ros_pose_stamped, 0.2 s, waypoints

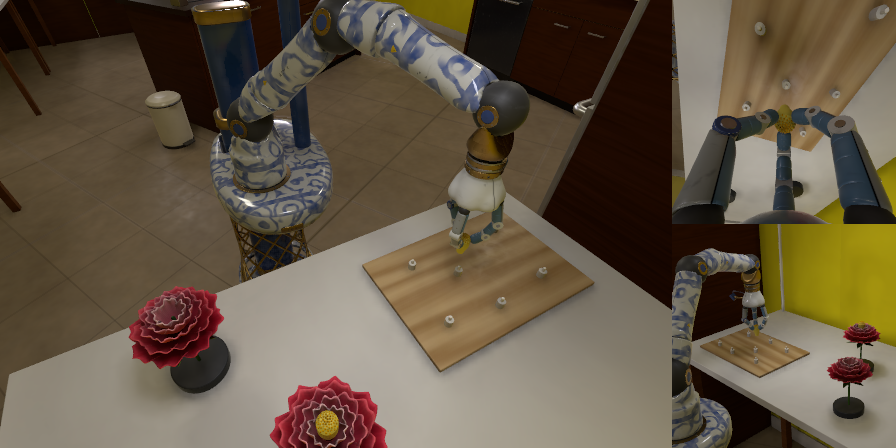R 531 314 132, 2 0 -100, 100 0 2, 19, tips 0 -16 146, 16 9 145, -16 9 146. Base. Camera 902 -59 619, -69 22 -69, 33 94 -3
pose: {position: {x: 0.5308, y: 0.3137, z: 0.1318}, orientation: {x: 0.707, y: 0.707, z: 0.009, w: 0.009}}
gripper: {position: 0.0193}
thumb: {thumb_x: 0.0000, thumb_y: -0.0157, thumb_z: 0.1457}
index: {index_x: 0.0158, index_y: 0.0095, index_z: 0.1453}
middle: {middle_x: -0.0163, middle_y: 0.0094, middle_z: 0.1457}
base: {forward: 0.0000, left: 0.0000, turn_left: 0.000}

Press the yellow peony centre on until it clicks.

pose: {position: {x: 0.5313, y: 0.2736, z: 0.1566}, orientation: {x: 0.722, y: 0.690, z: 0.040, w: 0.029}}
gripper: {position: 0.0042}
thumb: {thumb_x: 0.0000, thumb_y: 0.0009, thumb_z: 0.1370}
index: {index_x: -0.0050, index_y: -0.0035, index_z: 0.1325}
middle: {middle_x: 0.0056, middle_y: -0.0035, middle_z: 0.1319}
base: {forward: 0.0000, left: -0.0001, turn_left: 0.000}
